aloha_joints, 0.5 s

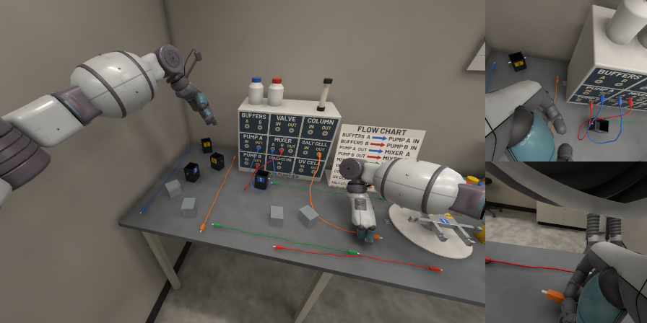R joints 96 60 -88 85 101 -108 -116, 566 -486 810, -17 -32 -93, -86 51 -2, 0, tips 25 49 132, 28 67 134, 9 55 81. L joints 116 29 -74 66 100 -84 55, 868 55 1136, -50 -53 -69, -82 2 58, 7, tips 24 -39 133, 26 -78 135, 9 -54 93. Torso joints 442. Base. Camera 223 -6 1413, 81 -6 -58, -7 -100 0
[2.021, 0.508, -1.288, 1.147, 1.744, -1.465, 0.964, 0.06, 0.024, -0.039, 0.133, 0.026, -0.078, 0.135, 0.009, -0.054, 0.093, 1.672, 1.054, -1.539, 1.487, 1.769, -1.893, -2.021, 0.00, 0.025, 0.049, 0.132, 0.028, 0.067, 0.134, 0.009, 0.055, 0.081, 0.442, 0.000, 0.000, 0.000]

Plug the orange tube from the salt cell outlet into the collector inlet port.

[2.021, 0.507, -1.288, 1.145, 1.744, -1.464, 0.963, 0.06, 0.024, -0.039, 0.133, 0.026, -0.078, 0.135, 0.009, -0.054, 0.092, 1.722, 1.076, -1.540, 1.523, 1.800, -1.934, -1.995, 0.00, 0.026, 0.059, 0.127, 0.029, 0.058, 0.130, 0.009, 0.056, 0.079, 0.442, 0.000, 0.000, 0.000]
